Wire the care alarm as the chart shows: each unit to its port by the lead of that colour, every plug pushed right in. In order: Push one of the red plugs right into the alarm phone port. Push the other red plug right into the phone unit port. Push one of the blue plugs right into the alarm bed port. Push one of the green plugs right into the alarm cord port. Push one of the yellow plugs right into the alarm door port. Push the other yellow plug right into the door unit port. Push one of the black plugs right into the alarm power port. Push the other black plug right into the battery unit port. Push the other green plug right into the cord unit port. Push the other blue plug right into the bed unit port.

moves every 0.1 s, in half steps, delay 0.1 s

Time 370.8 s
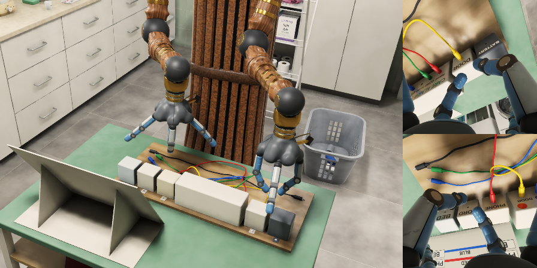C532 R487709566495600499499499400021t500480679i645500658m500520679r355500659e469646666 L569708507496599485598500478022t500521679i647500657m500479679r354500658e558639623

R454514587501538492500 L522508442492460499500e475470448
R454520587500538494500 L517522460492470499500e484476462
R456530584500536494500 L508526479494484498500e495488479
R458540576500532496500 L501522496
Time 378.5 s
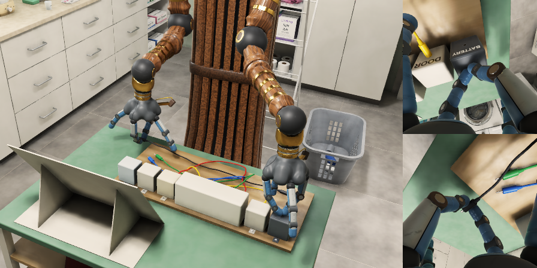C532 R460727598495600502456500410006t500486678i636500665m499511677r365500665e492649696 L573717495502598479600499506000t500508679i616500677m500494678r385500677e554632610

hold
R509482493501496503500
R522464481502488505500
R544462463502474505500
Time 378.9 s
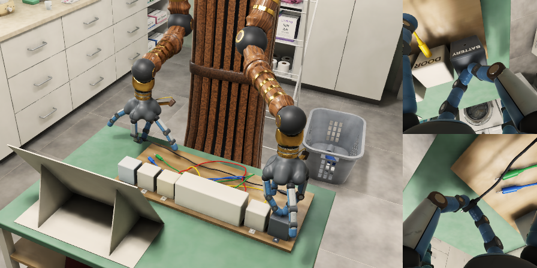C532 R460725598494600502457500410006t500486678i639500662m499511677r360500661e492649696 L573717495502598479600499506000t500508679i616500677m500494678r385500677e554632610

R563468447502462505500
R570476439502456505500
R573484438503454503500
R573488436501454503500
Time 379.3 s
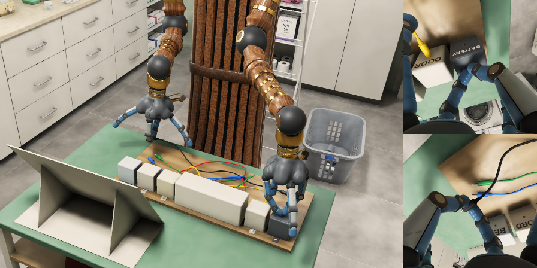C532 R472718587489599502481500402006t500486678i639500662m499511677r360500661e485650690 L573717495502598479600499506000t500508679i616500677m500494678r385500677e554632610

R573488436499454502500
R573490438500454500500
R573492438498454499500e458488429
R573492436498454499500e461484423
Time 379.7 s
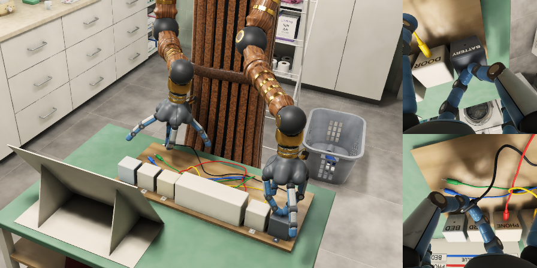C532 R488716573486599499516501401006t500486678i639500662m499511677r360500661e476649676 L573717495502598479600499506000t500508679i616500677m500494678r385500677e554632611

R571492437498454499500
R575492436498454499500
R573492436498454499500
R573492436498454499500
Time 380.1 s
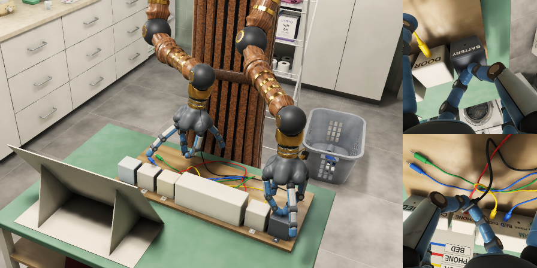C532 R504714559486599493549501413006t500486678i639500662m499511677r360500661e470644658 L573717495502598479600499506000t500508679i616500677m500494678r385500677e554632611

R573494436498454499500
R574500434499454497500
R570510434497456497500
R557530440497460497500
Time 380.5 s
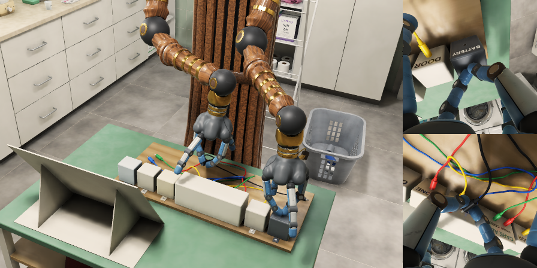C532 R520713545488599489576502436006t500486678i639500662m499511677r360500661e470636638 L573717495502598479600499506000t500508679i616500677m500494678r385500677e554632611

R544550450497468497500
R523558466497482497500
R504556484
R494544493
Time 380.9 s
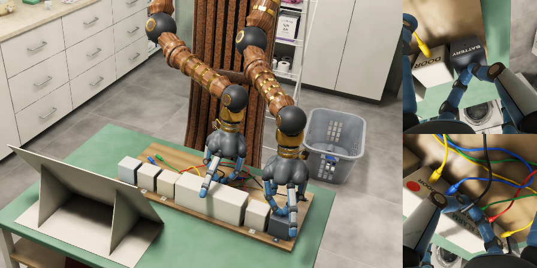C532 R530723534491598485589502455006t500486678i639500662m499511677r360500661e477629626 L573717495502598479600499506000t500508679i616500677m500494678r385500677e554632611

R494528498
R496512499
hold
hold
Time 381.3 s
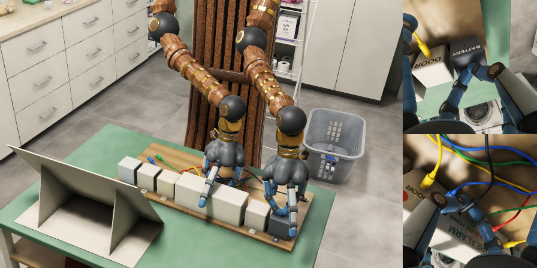C532 R529729533492598485589501455006t500486678i639500662m499511677r360500661e479628625 L573717495502598479600499506000t500508679i616500677m500494678r385500677e554632611

hold
hold
hold
R499502502
hold
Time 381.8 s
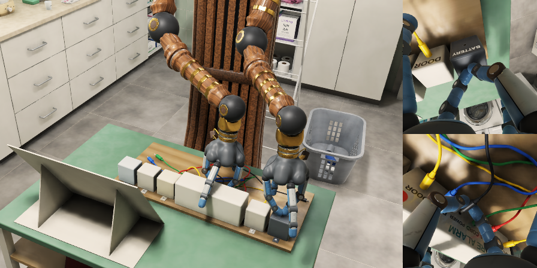C532 R529729533492598484589500455006t500486678i639500662m499511677r360500661e479628625 L573717495502598479600499506000t500508679i616500677m500494678r385500677e554632611

hold
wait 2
R499498497504500500500i501500498
R500498494508500496500
R499496491508500496500
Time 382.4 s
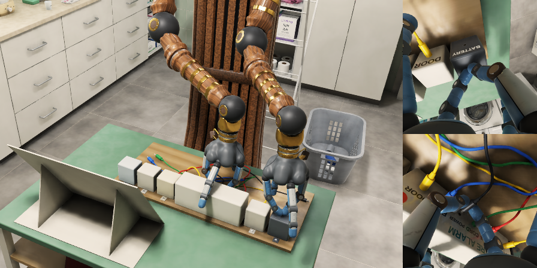C532 R529729533492599486589501455006t500486678i639500662m499511677r360500661e479628625 L573717495502598479600499506000t500508679i616500677m500494678r385500677e554632611

R496498492506500496500
R495498490503500497500
R493498489
hold
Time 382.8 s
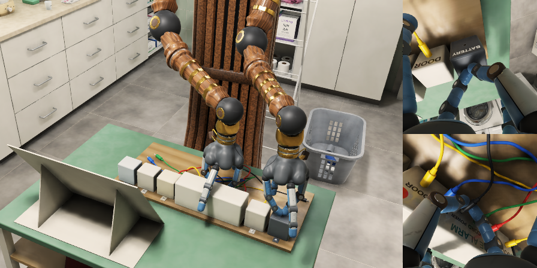C532 R529729531495599490589500455006t500486678i639500661m499511677r360500661e480625621 L573717495502598479600499506000t500508679i616500677m500494678r385500677e554632611

R498500495
hold
hold
R496500492
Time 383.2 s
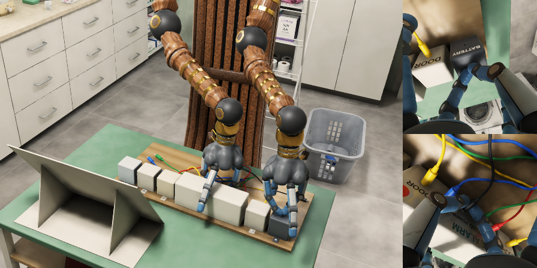C532 R529729531495599490589500455006t500486678i639500661m500511677r360500661e480625621 L573717495502598479600499506000t500508679i616500677m500494678r385500677e554632611

R495500490
R495498485
R496498483
R494498483
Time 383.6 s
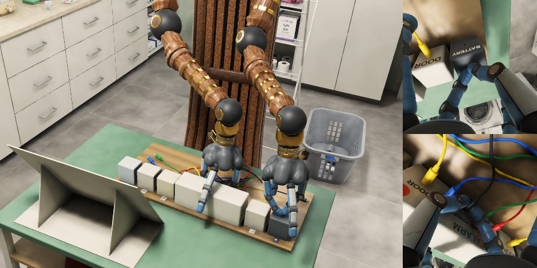C532 R528729530495599491589501455005t500486678i639500661m500511677r360500661e481624620 L573717495502598479600499506000t500508679i616500677m500494678r385500677e554632611

R493498480
R493498478
R494498481
R494498483
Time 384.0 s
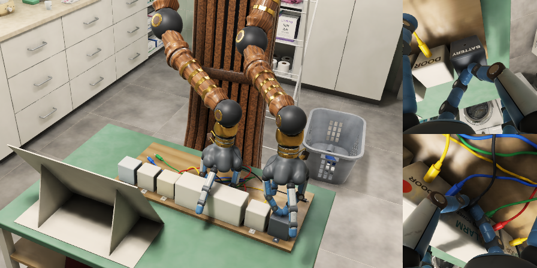C532 R528729529495599491589501455005t500486678i639500661m502511677r360500661e482623619 L573717495502598479600499506000t500508679i616500677m500494678r385500677e554632611

R494498483
R496500488
R498500493
R501498498
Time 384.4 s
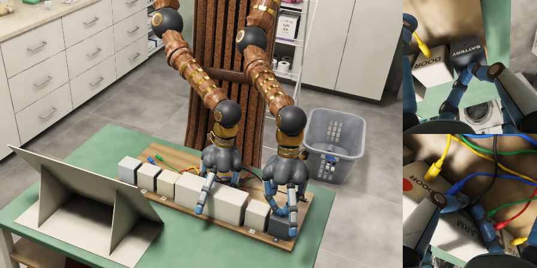C532 R527729528495599491589501455005t500485678i639500661m504510677r360500661e482622618 L573717495502598479600499506000t500508679i616500677m500493678r385500677e554632610

R503500503
R503500503
hold
hold
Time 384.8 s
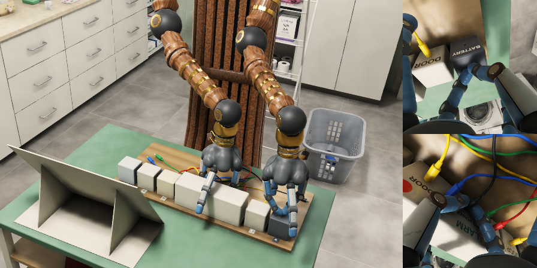C532 R528729529495599490589500455005t500486678i639500661m503511677r360500661e481624619 L573717495502598479600499506000t500508679i616500677m500494678r385500677e554632611

Rt500515491i501500500m499481488 L499500504t500495497i503500499m500507496r497500499
Rt500501500i499500500m500499500 L502476507501496503500t500502499i514500492m500499498r485500493e491496501
Rt500499500i499500500m500501500 L517454523504482501500t500510500i521500487m500490500r481500490e485496507
R499496504t500499499m500502500 L529446547507466503500t500512501i525500484m500487501r479500487e484498513
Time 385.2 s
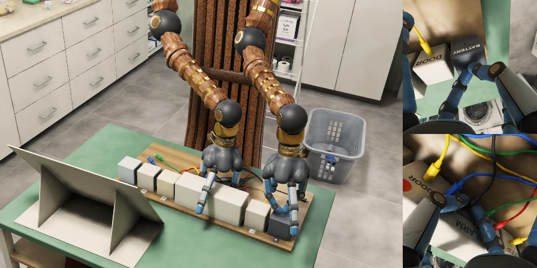C532 R528729528495599490589500455008t500483679i639500661m503511677r360500661e481624620 L574714495502598480600500509000t500510678i623500673m500492678r376500673e553633611

R498476506t500499499m499503500e489494494 L543466563511456504500t500509501i518500487r484500489e491502514
R500450506500500500500t500499499i503500499m499504500 L547488567513452505500i510500492m500493501r488500490e493500508
R499426502500502500500t500498499m499504500 L549502568515450506500
R498414499500508500500t500499500i505500498m499505501r497500498 L547506567515450506500i503500497r496500496
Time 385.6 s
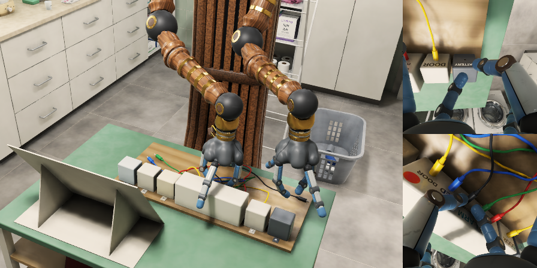C532 R528722529495599490589500455013t500482678i639500661m503514677r360500661e477625621 L583708508504599489591501541020t500520679i642500661m500480679r358500661e551634617

R493428489497522503500t500499501i505500498m498504502r498500499 L547510567515450506500r497500497
R489452477494538504500i504500498 L547516569512450507500e496498500
R492472471493546506500i502500499m499502501r499500500 L549528568512450509500i503500497e496498499
R491486473495548507500r498500499 L546542564511454511500r497500497e502500494
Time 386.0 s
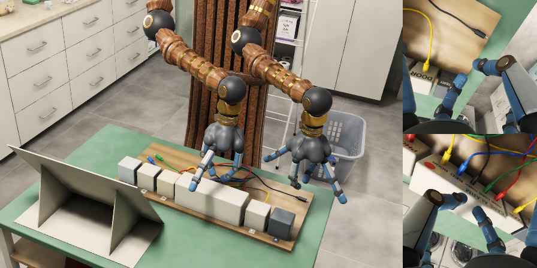C532 R527708525491599488578500437019t500480679i645500658m501519679r357500659e475624620 L594711523501600498569501572021t500520679i641500662m500480679r359500662e551635619

R494494476495540507500i502500498m499501500r497500498 L534556547508466507500i503500497e508502495
R494498483496532505500i501500499 L515562527505482504500i503500497r497500497e513502494
R493504489497520503500i501500499 L506552513502492501500i506500494r497500497e514500492
R494510498497508501500i502500498 L502534507i507500494r497500497e509500493
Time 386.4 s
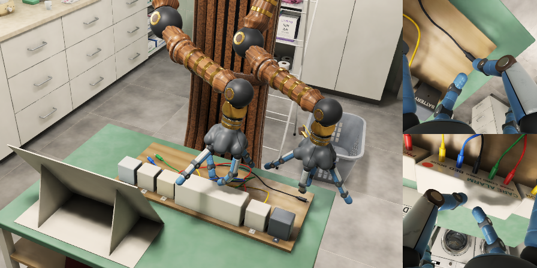C532 R525707519483598489557501418020t500480679i645500659m500520679r354500657e481619615 L600724531495600503552500585021t500520679i639500664m500480679r361500663e552636620

Ri502500498 L499514504r497500497
R499500504 Li503500497
R499498504500500500500 L499498504i503500497
Lr494500495
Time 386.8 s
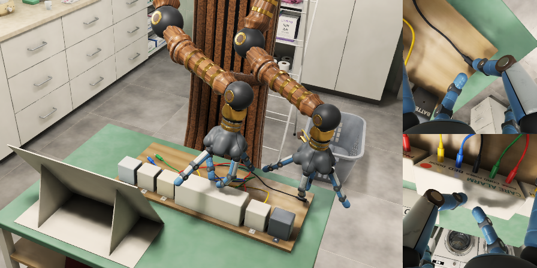C532 R525709519483598489556500417020t500480679i644500659m500520679r354500657e482619614 L600727531495600503552500586021t500520679i643500660m500480679r363500665e553636619

hold
Ri503500497 Li505500496
Lr495500496
L497496503i503500497r495500496
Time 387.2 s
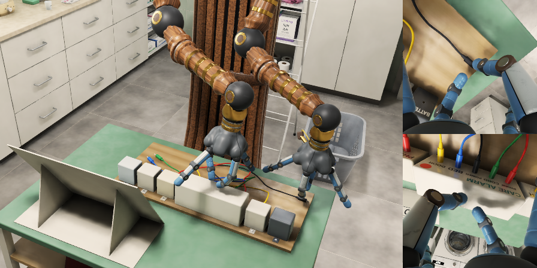C532 R525709519483598489555500417020t500480679i644500660m500520679r354500657e483618614 L600727531496600503552500586021t500520679i645500659m500480679r360500663e553636620

R498498506 Lr495500496
Lr496500496
hold
Lr497500497
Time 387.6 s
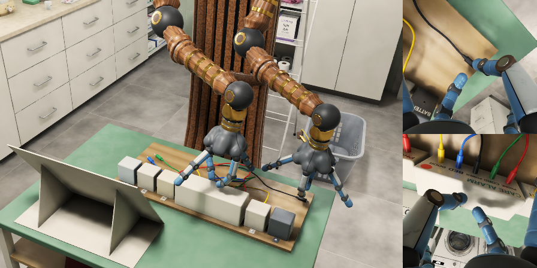C532 R525709519483598489555500417020t500480679i644500660m500520679r354500657e482619614 L600727531496600503552500586021t500520679i646500657m500480679r356500660e553636620

Rt500506500i502500498m500495500 L497508503t500494500m500505500r497500497
L497522503
R497500503t500506500m500495500 L499532504t500494500m500506500
R497504503t500506500i503500497m500494500 L499532504500498500500t500498499m500502499
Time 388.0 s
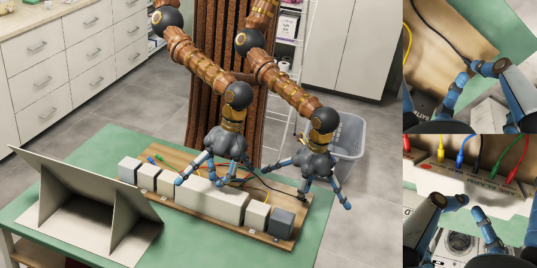C532 R525709519483598489555500417011t500485679i643500661m500516679r354500657e482619614 L599730531496600503552500586012t500515679i646500657m500483679r358500661e554636620

R497510503t500506500m500495500 L497524503t500495498i497500503m500506497r498500498
R499512502t500506500m500494500 L497516503t500499500i500500501m500503500r496500496
R497514501t500504499m500494499 L501508503498498499500t500498499i499500501m500503499r497500497
R497514501498500499500m500497499 L507506498498496499500t500496498i497500503m500506497r499500499
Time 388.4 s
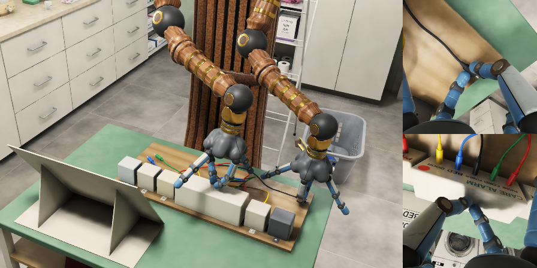C532 R525711519483598489555501417000t500492680i642500661m500511680r354500657e483618614 L599735531496600503551500586007t500513679i646500658m500486679r359500662e556637619

R497514503t500506497i502500498m500492496r504500503 L521504491500492500500i493500506r502500502
R497516503t500508496i497500502m500490494r507500506 L536502484500490500500i493500506r504500503
R497520501i493500505r508500506 L539500481500492500500i493500505r504500503e514488458
R497522501i493500505r508500506 L533498485
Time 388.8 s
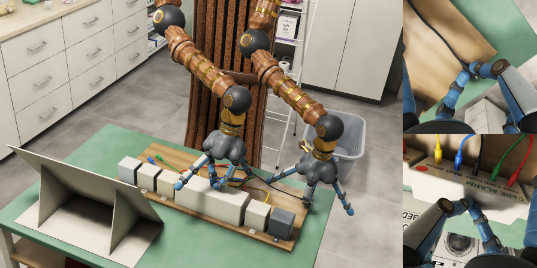C532 R525712519483598488555500417000t500494679i638500665m500508679r359500661e484618614 L605735529495600502546500589006t500512678i639500664m501487678r363500665e557636615

R497522503i496500503r508500506 L521498491i496500503r505500503
Ri499500500r508500505 Li493500504m499506497
Ri501500499r508500505 Lt500495497r505500503
Rr508500505 Lr506500503
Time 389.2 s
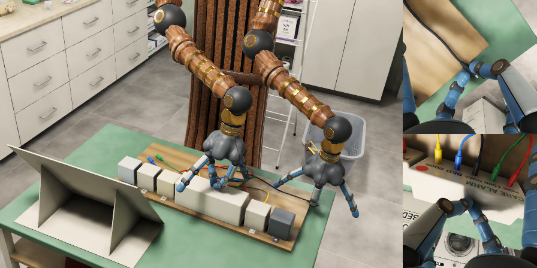C532 R525712519483598489555500417000t500494679i627500672m500508679r369500668e484618613 L608735527495600502545500589006t500513679i631500669m500487678r368500669e559634610

Ri503500498r508500505 Li495500503r506500504
Rr509500505
Rr509500504
Rr508500504 L499498497
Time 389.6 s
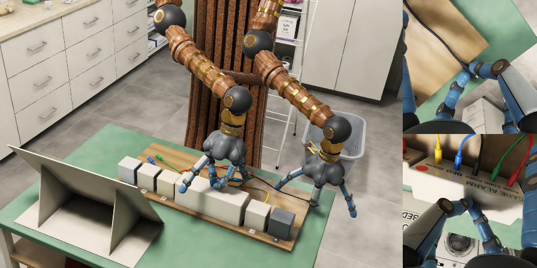C532 R525712519483598489555500417000t500494679i625500674m500508678r378500674e484618613 L608735527495600502545500589006t500512678i625500672m500487678r374500672e559634611

hold
hold
hold
Lt500498499m500503498
L497498501499500497500t500501500m500501500
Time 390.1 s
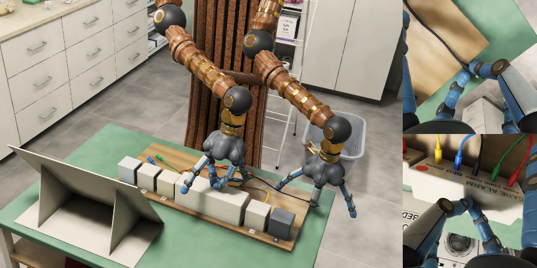C532 R525712519483598489555500417000t500494679i625500673m500508678r385500677e484618613 L608735527496600502545500589006t500512678i625500673m500487678r375500673e559634610

Lm500499500
L499500502498500495500t500501500m500498500
L499502502498500495500t500502500m500497500
L497504501498500495500t500503500m500497500
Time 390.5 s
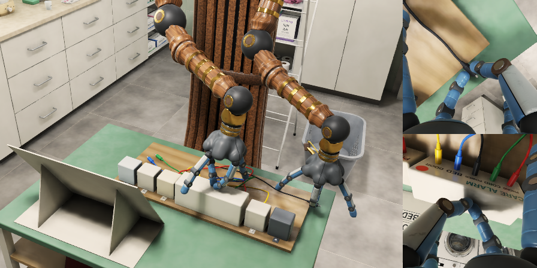C532 R525712519483598489555500417000t500494679i625500673m500508678r385500677e484618613 L608735527498600501545500589009t500514679i625500673m500485679r375500673e559635612

L497506501498500495500t500505500i509500495m500495500r492500495
L499508502498500495500t500504500i515500490m500497500r486500490
Lt500503500i515500489r486500490
Li512500491m500499500r488500491
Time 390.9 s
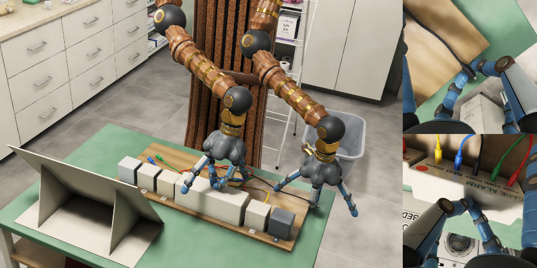C532 R525712519483598489555500417000t500494679i625500673m500508678r385500677e484618613 L608736527502600500545500589018t500518679i632500668m500481678r368500669e558636614

Li508500494r492500493
Li505500496
Lr498500498
Lt500496500i501500499m500504500
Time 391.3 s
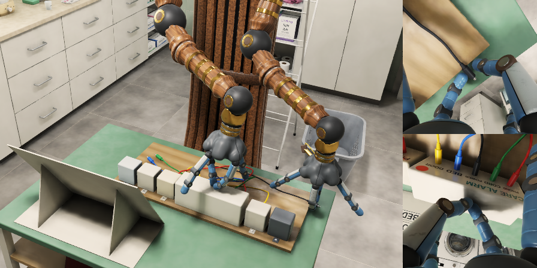C532 R525712519483598489555500417000t500494679i625500673m500508678r385500677e484618613 L608736527502600499545500589020t500520679i645500659m500480678r358500661e558636615

hold
Lt500496500m500504500
Lt500496500m500505500
Lt500496500
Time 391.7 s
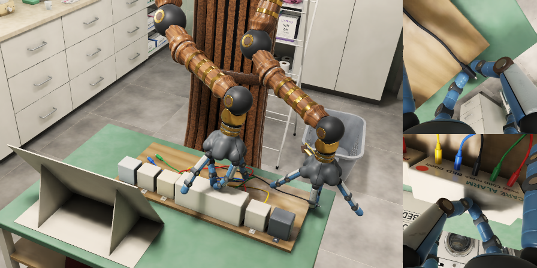C532 R525712519483598489555500417000t500494679i625500673m500508678r385500677e484618613 L608736527502600499545500589013t500516679i644500659m500484679r357500660e558636615

Lt500499500m500501500
Lt500491494i500500499m500514491r499500499
Lt500481487i497500503m500529480r502500502
Lt500473480i493500505m500538469r506500505
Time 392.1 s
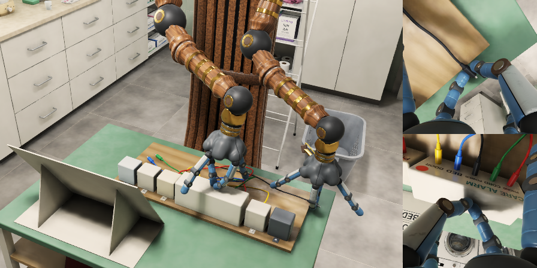C532 R525712519483598489555500417000t500494679i626500673m500508678r385500677e484618613 L608736527502600499545500589009t500514679i643500660m500485679r357500660e558636615

Lt500474482i493500506m501537471r508500506
L500492500i492500506r508500506
L500478500i492500505r506500504
L496458500499502497500i492500505r502500501
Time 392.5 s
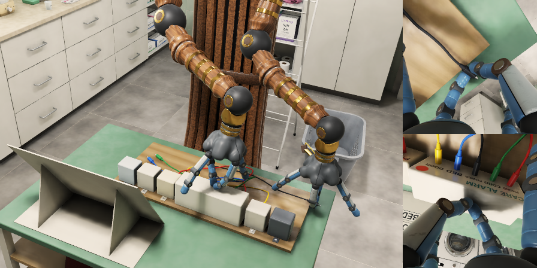C532 R525712519483598489555500417000t500494679i626500673m500508678r385500677e484618613 L608736527502600499545500589006t500512677i635500667m499487678r368500669e558636615

L494438500498508495500i493500504e480498514
L488430493498520495500i492500505r498500498e482500514
L477440487497536497500e494504515
L472458483499546497500e505508515
